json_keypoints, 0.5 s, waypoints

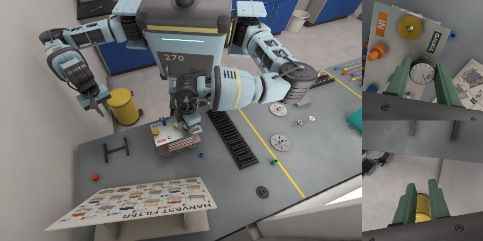R 403 -314 162, 0 0 -100, 76 -65 0, 19. L 429 63 170, 0 1 -100, 81 59 0, 34. Base. Camera 783 121 726, -56 -13 -82, -18 98 -4
{"right": {"points": [403.7, -313.7, 281.6, 388.6, -301.3, 161.6, 418.1, -326.2, 161.5]}, "left": {"points": [429.5, 61.9, 290.2, 450.9, 78.8, 170.2, 407.0, 46.6, 170.2]}, "base": [0.0, 0.0, 0.000]}

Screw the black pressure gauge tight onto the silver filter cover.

{"right": {"points": [406.0, -313.3, 281.9, 389.3, -301.6, 162.1, 418.7, -326.6, 161.8]}, "left": {"points": [429.3, 63.0, 287.6, 438.3, 67.1, 167.6, 419.3, 60.4, 167.6]}, "base": [0.4, -0.1, 0.000]}
